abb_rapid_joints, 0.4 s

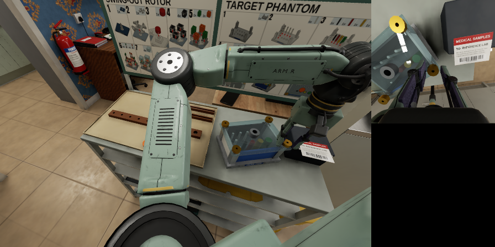R joints 17 111 78 105 -114 -96 -76, 348 -438 977, 0 0 -100, -77 -64 0, 34. Torso joints 618. Base. Head -23 47. Camera 229 -31 1347, 63 -27 -73, -39 -92 0
MoveAbsJ [17.4,111.2,77.6,105.4,-113.9,-95.7,-76.2], vmax, fine, tool0;
g_MoveTo 34.4;
Set_torso [618.3];
Set_base [0.0,0.0,0.0];
Set_head [-23.0,47.0];

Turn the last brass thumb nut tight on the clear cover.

MoveAbsJ [17.3,111.4,77.6,105.1,-114.2,-95.7,-126.2], vmax, fine, tool0;
Set_torso [616.3];
